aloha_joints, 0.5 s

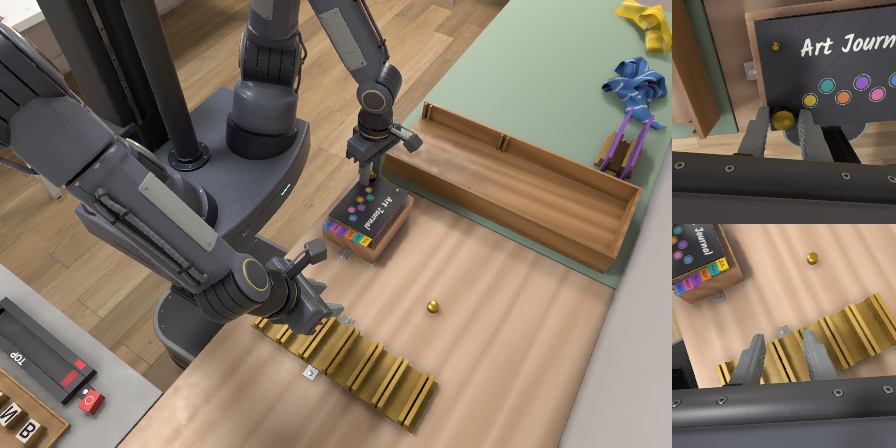R joints 3 18 -10 120 36 37 71, 423 -163 155, 24 56 -79, 92 -39 0, 38. L joints -57 36 -57 131 20 31 154, 325 168 88, -1 0 -100, -24 -97 1, 29. Torso joints 495. Base. Camera 626 -473 849, -31 51 -80, 85 52 0
[-0.998, 0.632, -0.999, 2.284, 0.344, 0.549, 2.692, 0.26, 0.044, 0.312, -0.168, 2.092, 0.625, 0.640, 1.238, 0.35, 0.495, 0.000, 0.000, 0.000]

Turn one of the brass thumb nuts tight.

[-1.061, 0.693, -1.084, 2.287, 0.479, 0.570, 2.758, 0.00, 0.045, 0.311, -0.168, 2.092, 0.626, 0.641, 1.238, 0.35, 0.495, 0.000, 0.000, 0.000]
